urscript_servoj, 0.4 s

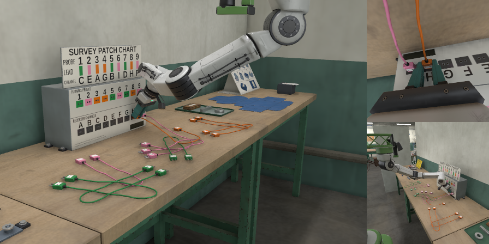R joints -32 57 74 76 -32 -68 -42, 993 -88 78, 57 1 -82, -1 100 0, 24. Torso joints 530. Base. Camera -16 1195 449, 50 -83 -24, -86 -52 2
servoj([-0.5521, 0.9987, 1.2910, 1.3180, -0.5534, -1.1860, -0.7245])
rq_move(191)
set_torso([0.530])
set_base([0.000, 0.000, 0.0000])

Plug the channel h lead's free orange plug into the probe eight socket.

servoj([-0.5542, 0.9981, 1.2923, 1.3233, -0.5509, -1.1898, -0.7274])
rq_move(150)
